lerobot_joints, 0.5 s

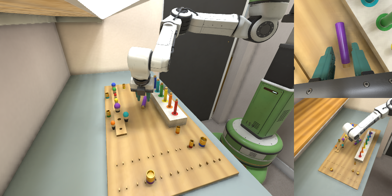R joints 24 96 -112 86 95 -93 -7, 892 10 976, -16 -39 -91, -92 38 0, 34. Torso joints 464. Camera 1030 531 1293, -24 -83 -51, -96 28 1
{"j1.pos": 24.0, "j2.pos": 96.1, "j3.pos": -111.9, "j4.pos": 86.2, "j5.pos": 94.8, "j6.pos": -93.5, "j7.pos": -7.5, "grip.pos": 37, "t1.pos": 464.2}

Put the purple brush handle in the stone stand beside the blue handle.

{"j1.pos": 21.0, "j2.pos": 95.7, "j3.pos": -113.6, "j4.pos": 83.2, "j5.pos": 94.9, "j6.pos": -97.2, "j7.pos": -7.7, "grip.pos": 37, "t1.pos": 464.2}
